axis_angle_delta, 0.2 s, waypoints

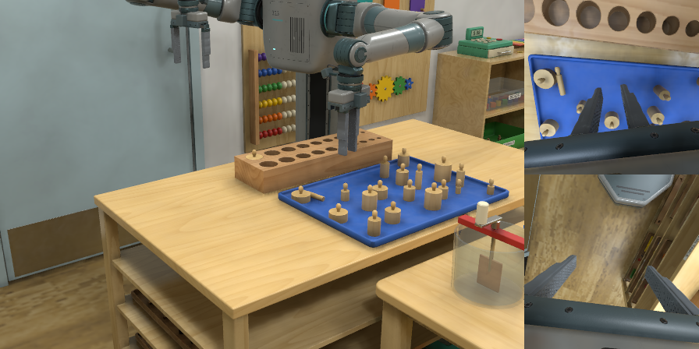R 510 -109 1017, 0 0 -100, 0 100 0, 128. L 587 572 873, 0 0 -100, -100 1 0, 34. Base. Camera 1993 1496 1432, -70 -62 -35, -66 76 -1

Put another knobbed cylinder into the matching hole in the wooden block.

right position: 0.0 0.0 0.0; rotation: 0.37 -0.93 -0.09 0.1
left position: -4.8 4.4 0.2; rotation: 0.58 0.67 -0.46 0.2
base: 0.0 0.0 0.0
